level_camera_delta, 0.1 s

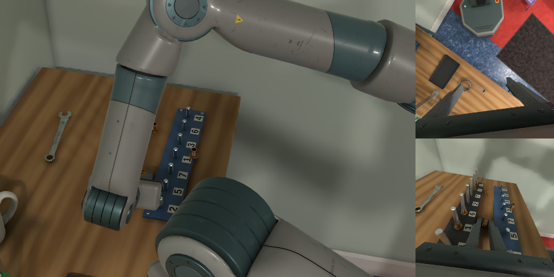R -91 825 775, 11 59 80, 99 0 -14, 21. L 26 575 240, 0 100 0, 58 0 -81, 128. Camera 842, 4 67 74, 100 -6 0

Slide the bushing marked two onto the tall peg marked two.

R501500504499507500500 L500500501500500500500
